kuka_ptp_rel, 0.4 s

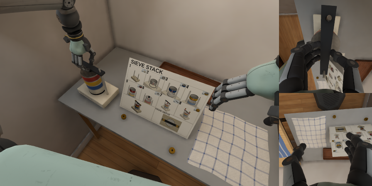R joints 153 45 -116 136 -74 44 102, 355 -196 394, 1 0 -100, 24 97 0, 112, tips 0 -65 145, 23 64 147, 0 64 147, -23 64 147. L joints 123 47 -134 85 -73 24 -77, 573 400 241, -1 -1 -100, 94 -35 0, 23, tips 0 20 144, 23 -20 146, 0 -20 146, -23 -20 146. Torso joints 751. Base. Camera 127 19 689, 59 14 -80, 24 -97 0

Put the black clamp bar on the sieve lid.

R: PTP_REL {A1 -0.03, A2 -0.05, A3 -0.02, A4 -0.07, A5 0.00, A6 -0.01, A7 -0.04}
R: GRIP(112.3)
L: PTP_REL {A1 -0.03, A2 -0.05, A3 -0.02, A4 -0.09, A5 0.02, A6 0.05, A7 -0.04}
L: GRIP(21.3)
L: SET_thumb({thumb_x 0.0, thumb_y 20.7, thumb_z 9.7})
L: SET_index({index_x 0.0, index_y -28.0, index_z 6.2})
L: SET_middle({middle_x 0.0, middle_y -18.3, middle_z 6.5})
L: SET_ring({ring_x 0.0, ring_y -28.0, ring_z 6.5})
